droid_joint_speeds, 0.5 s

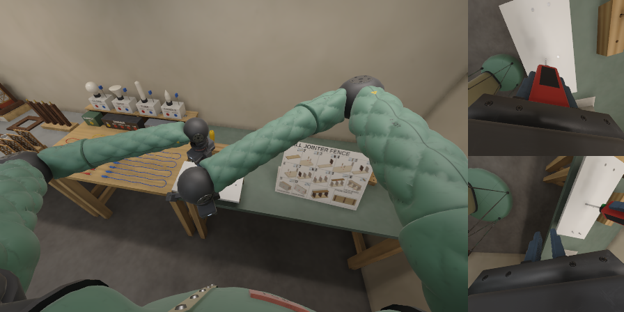R joints 87 11 -108 134 62 -88 13, 421 113 313, 26 0 -97, 89 39 24, 18. L joints 59 49 -75 122 -117 91 125, 635 171 268, 9 -1 -100, 82 -57 8, 42. Torso joints 911. Base. Camera 141 9 869, 67 4 -74, 7 -100 0

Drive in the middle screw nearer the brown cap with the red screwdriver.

[0.00, 0.00, 0.00, 0.00, 0.00, 0.00, 0.00, 0.83, 0.00, 0.00, 0.00, 0.00, 0.00, 0.00, 0.00, 0.71, 0.000, 0.000, 0.000, 0.000]
